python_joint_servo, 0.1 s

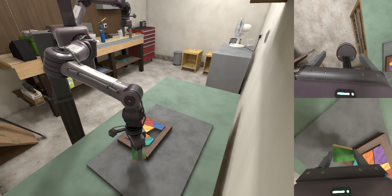R joints 82 125 -105 84 -68 7 57, 88 -688 89, 0 -1 -100, 13 99 -1, 69. L joints 149 16 -131 86 -78 56 145, 494 131 435, 0 0 -100, 0 -100 0, 110. Torso joints 756. Base. Camera -109 -1083 638, 47 71 -53, 83 -55 -1
right.servo_j([1.423, 2.190, -1.835, 1.470, -1.192, 0.115, 0.989])
right.gripper.move(0.069)
left.servo_j([2.599, 0.274, -2.290, 1.505, -1.367, 0.986, 2.530])
left.gripper.move(0.110)
torso.move(0.756)
base.move(0.000, 0.000, 0.000)

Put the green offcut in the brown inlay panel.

right.servo_j([1.456, 2.143, -1.824, 1.556, -1.218, 0.062, 1.409])
right.gripper.move(0.059)
left.servo_j([2.595, 0.277, -2.288, 1.509, -1.363, 0.980, 2.535])
torso.move(0.758)
